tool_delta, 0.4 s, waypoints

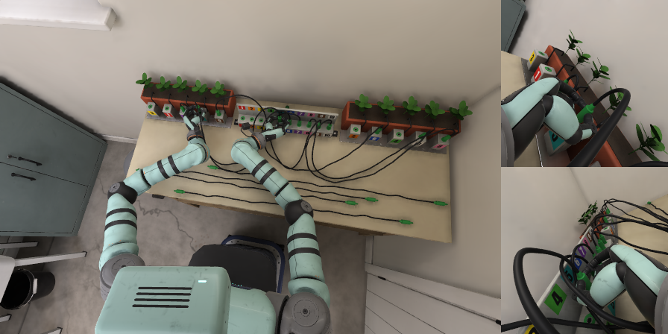R 23 857 439, 25 25 94, 96 2 -26, 2, tips 14 28 90, 15 48 92, 6 37 52. L -288 845 494, 44 11 89, 89 -11 -43, 3, tips 14 -27 91, 15 -48 93, 5 -38 52. Base. Camera 940, -10 96 28, 99 10 0

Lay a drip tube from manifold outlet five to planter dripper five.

R500502499500500500498t502514493i503486491m500500500 L500500500500500500497t502492497i501507496m500500500 B500500500
